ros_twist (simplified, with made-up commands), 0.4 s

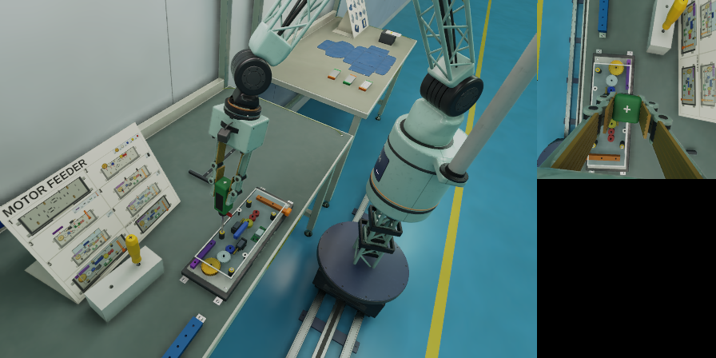R 674 468 1034, 9 20 -98, 91 -42 0, 41. Base. Camera 538 1105 1705, 2 -73 -68, -98 -15 13

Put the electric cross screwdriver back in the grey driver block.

twist: {linear: {x: 0.001, y: 0.003, z: 0.022}, angular: {x: 0.00, y: 0.00, z: 0.00}}
gripper: {position: 0.030}
cmd_vel: {linear: {x: 0.000, y: 0.000}, angular: {z: 0.000}}
